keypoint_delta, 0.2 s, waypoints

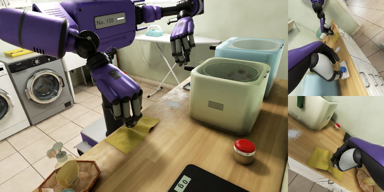R -94 453 655, -1 100 0, 78 0 -63, 0, tips 27 72 217, 42 91 220, 11 91 219, -17 70 116, -37 69 104. L 219 368 1126, 24 95 -20, 51 5 86, 56, tips 26 -41 218, 41 -122 220, 11 -123 219, -17 -70 116, -37 -68 105. Camera 515, -3 47 88, 100 7 0

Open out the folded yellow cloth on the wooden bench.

R490504490460500539538501465t500470501i500530499m500531501r500500500l500500500 L500500500498500496503500504t500500500i500500500m500500500r500500500l500500500
